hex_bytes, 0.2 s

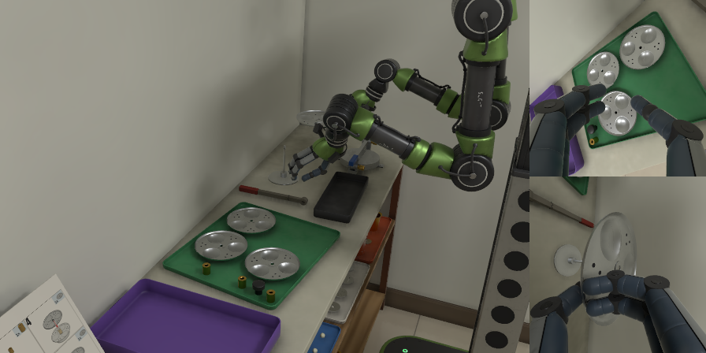R 231 700 1856, -91 42 1, -42 -91 1, 0, tips 0 -27 146, 12 -22 115, -12 -23 113. L 111 722 1454, -62 77 16, 73 49 47, 29, tips 0 24 146, 12 -22 147, -12 -22 147. Base. Camera 964, 1 45 89, 100 -2 0

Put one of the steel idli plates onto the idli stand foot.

68E88A7718087DC7FDFFF800800800800800800800800800800800800800800800C3C800800800800800800800800800800800800
